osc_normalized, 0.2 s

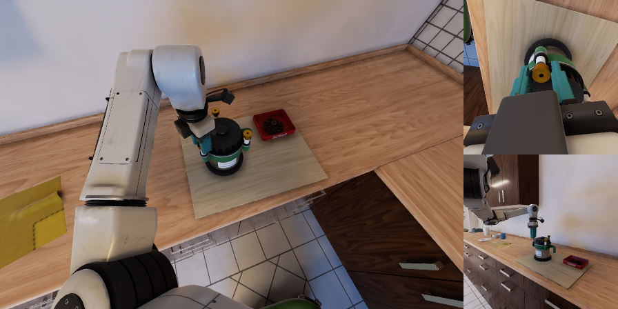R 799 192 197, 0 0 -100, 90 44 0, 32. Base. Head -14 59. Camera 508 178 600, 50 -13 -86, -25 -97 0

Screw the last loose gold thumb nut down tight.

[-0.002, 0.000, -0.001, -0.001, 0.000, 0.513, 0.32, 0.000, 0.000, 0.000, 0.000, 0.000]
